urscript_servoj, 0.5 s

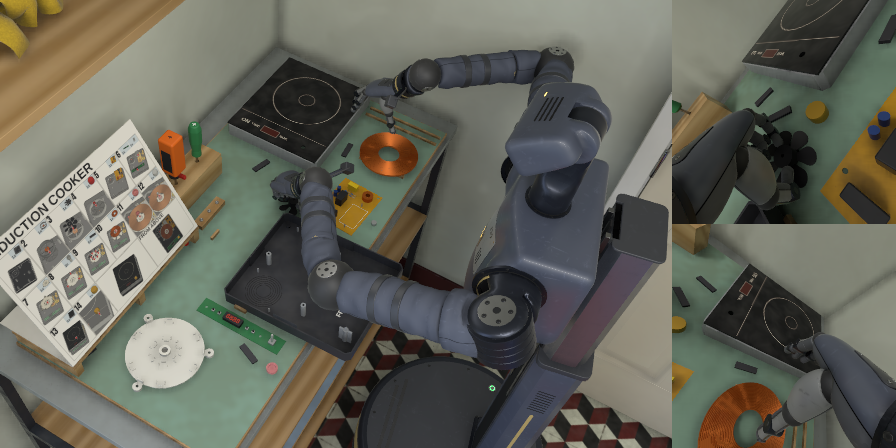R joints -21 81 16 124 49 -68 57, 449 -429 963, 0 0 -100, 94 -34 0, 96, tips 15 -12 123, 21 106 124, 4 106 125, -13 107 122, -28 104 102. L joints 68 -7 -92 60 46 -49 43, 572 -192 839, 1 -2 -100, -79 62 -2, 17, tips 17 -24 107, 17 -68 108, 7 -45 63, -10 -42 56, -22 -42 51. Torso joints 714. Base. Camera 222 911 2253, 13 -60 -79, -95 -31 8
servoj([-0.3713, 1.4059, 0.2720, 2.1698, 0.8522, -1.1857, 1.0007]) # right
rq_move(0) # right
set_thumb([0.015, -0.012, 0.123]) # right
set_index([0.021, 0.106, 0.124]) # right
set_middle([0.004, 0.106, 0.125]) # right
set_ring([-0.013, 0.107, 0.122]) # right
set_little([-0.028, 0.104, 0.102]) # right
servoj([1.1923, -0.1212, -1.6096, 1.0487, 0.8086, -0.8507, 0.7426]) # left
rq_move(209) # left
set_thumb([0.017, -0.024, 0.107]) # left
set_index([0.017, -0.068, 0.108]) # left
set_middle([0.007, -0.045, 0.063]) # left
set_ring([-0.010, -0.042, 0.056]) # left
set_little([-0.022, -0.042, 0.051]) # left
set_torso([0.714])
set_base([0.000, 0.000, 0.0000])

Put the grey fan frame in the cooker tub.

servoj([1.2096, -0.1094, -1.5975, 1.0793, 0.8164, -0.8744, 0.7453]) # left
rq_move(203) # left
set_thumb([0.017, -0.022, 0.106]) # left
set_index([0.017, -0.070, 0.108]) # left
set_middle([0.007, -0.043, 0.071]) # left
set_ring([-0.010, -0.040, 0.063]) # left
set_little([-0.021, -0.039, 0.057]) # left
set_base([0.000, 0.000, -0.0004])
